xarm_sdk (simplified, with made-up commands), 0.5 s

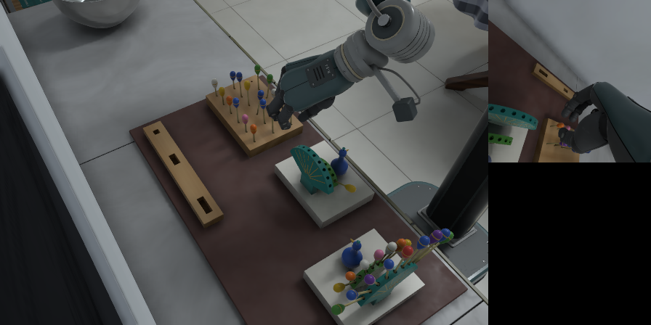R 561 -96 1043, -5 -34 -94, 96 -26 4, 16, tips 15 31 124, 24 62 125, 6 63 125, -10 40 66, -21 39 60. Base. Camera 905 301 1585, -32 -52 -79, -85 53 0
arm.set_servo_cartesian([561.3, -96.4, 1042.7, 177.3, 20.1, 74.1])
arm.set_gripper_position(141)
arm.move_thumb(15.3, 31.4, 124.0)
arm.move_index(23.6, 62.0, 125.1)
arm.move_middle(5.9, 62.7, 124.7)
arm.move_ring(-9.7, 40.1, 66.0)
arm.move_little(-21.0, 39.1, 59.8)
base.move(0.0, 0.0, 0.0)

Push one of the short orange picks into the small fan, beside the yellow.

arm.set_servo_cartesian([572.9, -141.8, 1016.4, 177.9, 8.7, 66.8])
arm.set_gripper_position(143)
arm.move_thumb(14.6, 31.7, 124.0)
arm.move_index(23.6, 61.9, 125.1)
arm.move_middle(5.9, 62.1, 124.7)
arm.move_ring(-9.7, 40.1, 65.8)
arm.move_little(-21.6, 39.2, 59.4)
base.move(0.0, -0.1, 0.0)
